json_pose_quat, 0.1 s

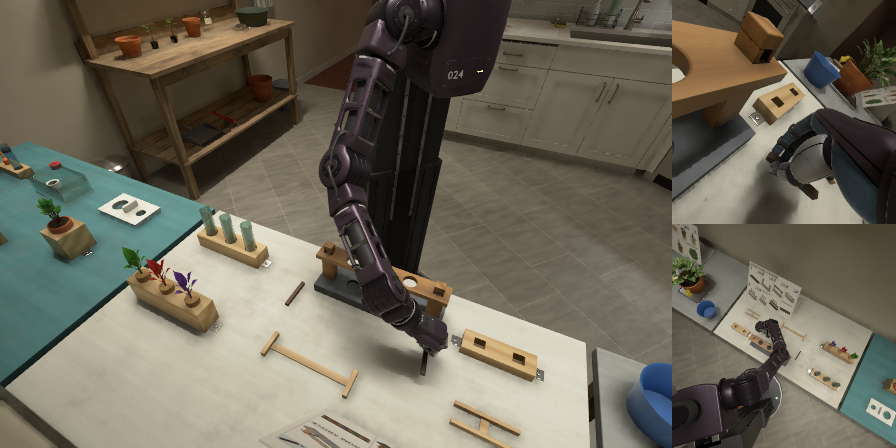R 469 -222 46, -2 7 -100, 54 84 5, 6, tips 13 31 104, 20 49 105, 5 49 106, -8 34 48, -18 34 43. Base. Camera 774 -529 724, -71 24 -66, 33 95 0
{"arm": {"position": [0.469, -0.222, 0.046], "rotation": [0.019, -0.283, -0.958, -0.031], "gripper": 0.006, "thumb": [0.013, 0.031, 0.104], "index": [0.020, 0.049, 0.105], "middle": [0.005, 0.049, 0.106], "ring": [-0.008, 0.034, 0.048], "little": [-0.018, 0.034, 0.043]}, "base": [0.000, 0.000, 0.000]}

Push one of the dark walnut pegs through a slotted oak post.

{"arm": {"position": [0.468, -0.220, 0.054], "gripper": 0.000, "thumb": [0.013, 0.042, 0.101], "index": [0.019, 0.045, 0.104], "middle": [0.004, 0.043, 0.104]}}
